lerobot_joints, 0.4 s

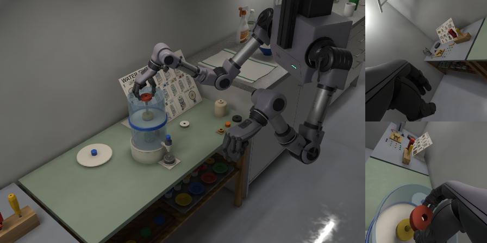R joints 37 3 89 5 -91 2, 638 -288 347, -2 3 -100, 100 -1 -2, 48, tips 15 16 124, 23 79 126, 5 78 125, -12 43 56, -28 40 51. L joints 17 15 133 0 -98 0, 495 360 437, 25 26 -93, -97 -1 -26, 24, tips 15 -27 124, 22 -67 126, 5 -66 125, -11 -40 66, -27 -38 59. Torso joints 561. Base. Camera 945 1213 1245, -25 -78 -57, -95 33 -3
{"right_j1.pos": 36.8, "right_j2.pos": 3.5, "right_j3.pos": 89.4, "right_j4.pos": 4.6, "right_j5.pos": -90.6, "right_j6.pos": 1.6, "right_grip.pos": 50, "right_thumb_x.pos": 15.3, "right_thumb_y.pos": 15.6, "right_thumb_z.pos": 124.2, "right_index_x.pos": 23.4, "right_index_y.pos": 78.9, "right_index_z.pos": 125.5, "right_middle_x.pos": 5.0, "right_middle_y.pos": 78.3, "right_middle_z.pos": 125.1, "right_ring_x.pos": -11.8, "right_ring_y.pos": 42.6, "right_ring_z.pos": 55.5, "right_little_x.pos": -27.7, "right_little_y.pos": 40.0, "right_little_z.pos": 50.5, "left_j1.pos": 16.9, "left_j2.pos": 14.9, "left_j3.pos": 133.0, "left_j4.pos": 0.0, "left_j5.pos": -97.8, "left_j6.pos": -0.1, "left_grip.pos": 25, "left_thumb_x.pos": 15.0, "left_thumb_y.pos": -26.9, "left_thumb_z.pos": 124.5, "left_index_x.pos": 22.2, "left_index_y.pos": -66.6, "left_index_z.pos": 125.8, "left_middle_x.pos": 5.0, "left_middle_y.pos": -66.1, "left_middle_z.pos": 125.2, "left_ring_x.pos": -11.3, "left_ring_y.pos": -40.3, "left_ring_z.pos": 65.9, "left_little_x.pos": -27.1, "left_little_y.pos": -37.8, "left_little_z.pos": 59.4, "t1.pos": 560.8, "forward.pos": 0.0, "left.pos": 0.0, "turn_left.pos": 0.0}

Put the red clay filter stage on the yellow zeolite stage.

{"right_j1.pos": 36.2, "right_j2.pos": 3.7, "right_j3.pos": 88.9, "right_j4.pos": 5.2, "right_j5.pos": -89.5, "right_j6.pos": 1.9, "right_grip.pos": 34, "right_thumb_x.pos": 17.5, "right_thumb_y.pos": 36.6, "right_thumb_z.pos": 120.1, "right_index_x.pos": 22.4, "right_index_y.pos": 67.9, "right_index_z.pos": 124.2, "right_middle_x.pos": 5.0, "right_middle_y.pos": 66.6, "right_middle_z.pos": 122.1, "right_ring_x.pos": -11.6, "right_ring_y.pos": 42.2, "right_ring_z.pos": 55.6, "right_little_x.pos": -27.4, "right_little_y.pos": 39.7, "right_little_z.pos": 51.0, "left_j1.pos": 16.9, "left_j2.pos": 15.0, "left_j3.pos": 133.0, "left_j4.pos": 0.0, "left_j5.pos": -97.8, "left_j6.pos": -0.1, "left_grip.pos": 26, "left_thumb_x.pos": 15.1, "left_thumb_y.pos": -27.0, "left_thumb_z.pos": 124.5, "left_index_x.pos": 22.3, "left_index_y.pos": -66.7, "left_index_z.pos": 125.8, "left_middle_x.pos": 5.0, "left_middle_y.pos": -66.2, "left_middle_z.pos": 125.1, "left_ring_x.pos": -11.4, "left_ring_y.pos": -40.5, "left_ring_z.pos": 65.5, "left_little_x.pos": -27.3, "left_little_y.pos": -37.7, "left_little_z.pos": 59.5, "t1.pos": 560.8, "forward.pos": 0.1, "left.pos": 0.1, "turn_left.pos": 0.0}
